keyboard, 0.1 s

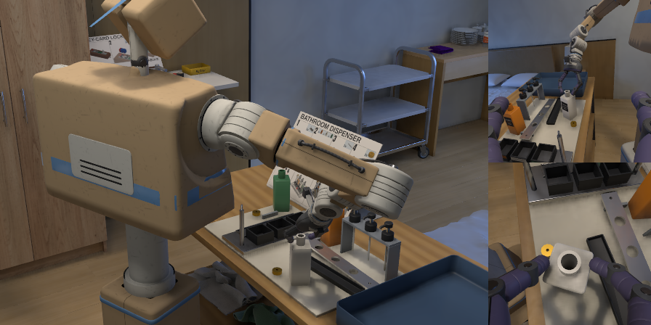R 152 818 1494, -21 76 62, 95 1 31, 42, tips 0 -30 146, 0 29 146. L -149 624 1739, 73 7 -68, -69 7 -72, 126, tips 0 75 146, 0 -74 147. Base. Camera 1784, 0 37 93, 100 0 0

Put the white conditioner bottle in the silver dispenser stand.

-
